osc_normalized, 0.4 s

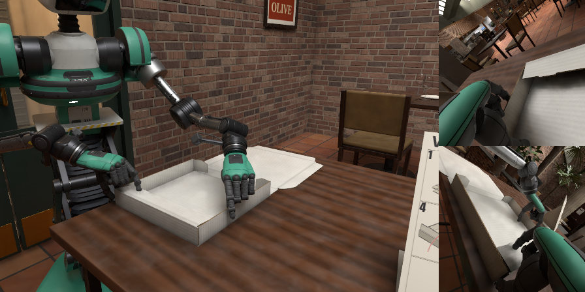R 468 6 822, 18 26 -95, 51 80 32, 37, tips 17 12 125, 13 88 125, 5 40 64, -10 38 59, -21 38 54. L 683 200 809, 24 -14 -96, -81 52 -28, 50, tips 17 -2 124, 15 -91 126, 6 -44 74, -10 -40 66, -21 -39 59. Base. Camera 1228 -199 1182, -79 53 -30, 56 83 0

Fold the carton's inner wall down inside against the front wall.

[0.028, -0.038, -0.031, -0.022, 0.027, 0.328, 0.57, 0.000, 0.000, 0.000, 0.000, 0.000, 0.000, 0.000, 0.000, 0.000, 0.000, 0.000, 0.000, 0.000, 0.000, 0.000, -0.020, -0.016, -0.078, -0.019, -0.030, -0.017, -0.06, -0.006, -0.005, 0.005, 0.000, 0.000, 0.000, 0.000, 0.000, 0.000, 0.000, 0.000, 0.000, 0.000, 0.000, 0.000, 0.000, 0.000, 0.000]
